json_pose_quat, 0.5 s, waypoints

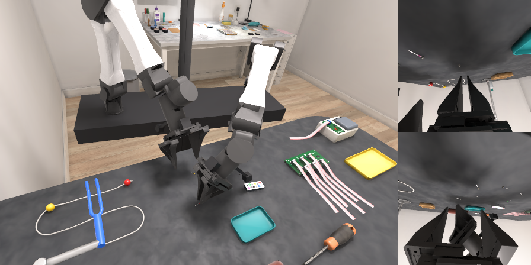R 389 -98 74, 70 23 -67, -32 95 0, 73. L 506 -79 36, 19 -72 -67, 97 23 4, 12. Camera 815 -232 548, -72 28 -63, 29 95 9
{"right": {"position": [0.389, -0.098, 0.074], "rotation": [0.399, -0.147, 0.903, 0.064], "gripper": 0.073}, "left": {"position": [0.506, -0.079, 0.036], "rotation": [0.329, 0.573, 0.711, -0.239], "gripper": 0.012}}

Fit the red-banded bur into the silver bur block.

{"right": {"rotation": [0.399, -0.147, 0.903, 0.063]}, "left": {"position": [0.507, -0.086, 0.029], "rotation": [0.334, 0.571, 0.708, -0.247]}}
